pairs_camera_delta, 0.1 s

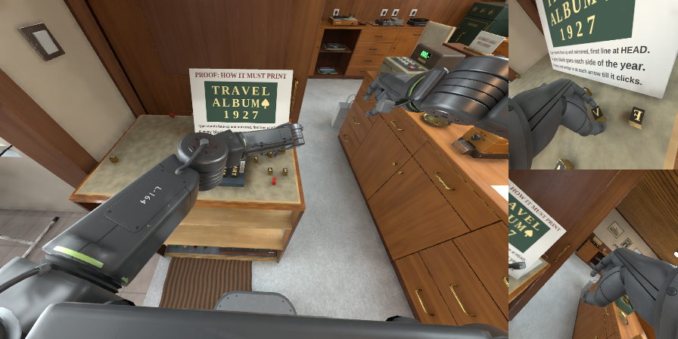R 289 -163 427, 2 21 98, 4 -98 21, 19, tips 12 18 104, 13 61 105, 6 37 63, -9 34 55, -18 33 50. L 67 -70 715, 15 46 88, 83 43 -36, 19, tips 12 -17 105, 12 -61 106, 5 -37 62, -8 -34 55, -18 -33 50. Base. Camera 537, 0 -65 -76

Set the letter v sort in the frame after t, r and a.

R: position x=+0 y=+0 z=+0 grip=+1 thumb thumb_x=+0 thumb_y=+0 thumb_z=+0 index index_x=+0 index_y=+0 index_z=+0 middle middle_x=+0 middle_y=+0 middle_z=+0 ring ring_x=+0 ring_y=+0 ring_z=+0 little little_x=+1 little_y=+0 little_z=+0 | L: position x=+0 y=+0 z=+0 rotation rx=+0.1 ry=+0.0 rz=+0.0 grip=-3 thumb thumb_x=+0 thumb_y=-3 thumb_z=+0 index index_x=+0 index_y=+3 index_z=+0 middle middle_x=+0 middle_y=+0 middle_z=+0 ring ring_x=+0 ring_y=+0 ring_z=-1 little little_x=+0 little_y=+0 little_z=+0 | base forward=+0 left=+0 turn_left=+0.0
